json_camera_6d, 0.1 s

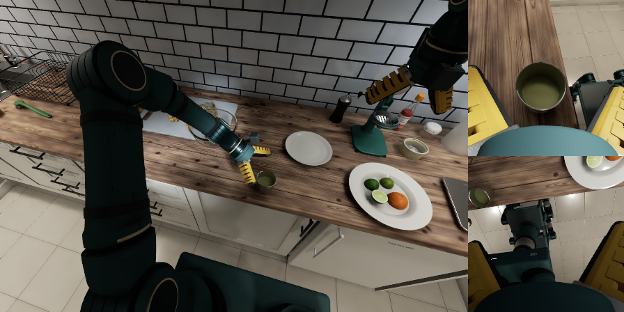R 352 -106 417, 0 63 78, 97 20 -16, 87. L 94 44 667, 75 63 19, -48 72 -51, 87. Camera 663, 0 -63 -78
{"right": {"position": [0.352, -0.106, 0.417], "rotation": [0.260, -0.750, 0.609, 0.966, 0.202, -0.163], "gripper": 0.087}, "left": {"position": [0.094, 0.044, 0.667], "rotation": [0.458, -0.292, -0.840, -0.476, 0.717, -0.509], "gripper": 0.087}}

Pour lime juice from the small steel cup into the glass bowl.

{"right": {"position": [0.352, -0.106, 0.417], "rotation": [0.260, -0.750, 0.609, 0.966, 0.202, -0.164], "gripper": 0.087}, "left": {"position": [0.097, 0.050, 0.676], "rotation": [0.450, -0.390, -0.803, -0.397, 0.719, -0.571], "gripper": 0.087}}
